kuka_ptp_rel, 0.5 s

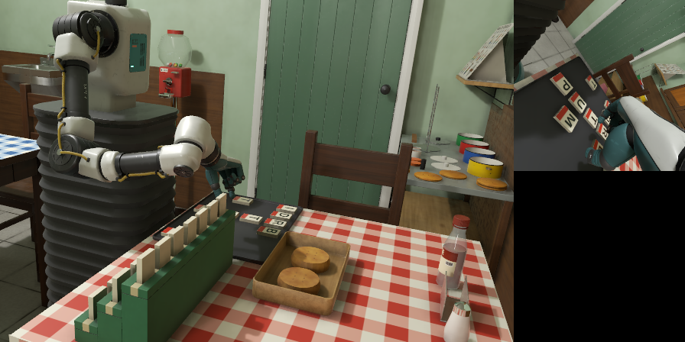R joints 16 25 91 -112 87 86, 455 -170 93, 33 9 -94, -5 100 8, 30, tips 15 16 124, 15 78 126, 7 44 74, -10 40 66, -21 39 60. Torso joints 340. Base. Camera 853 -1178 498, -29 91 -29, 94 33 7

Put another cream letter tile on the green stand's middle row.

PTP_REL {A1 7.52, A2 -13.40, A3 -10.02, A4 -16.05, A5 12.48, A6 9.48}
GRIP(30.3)
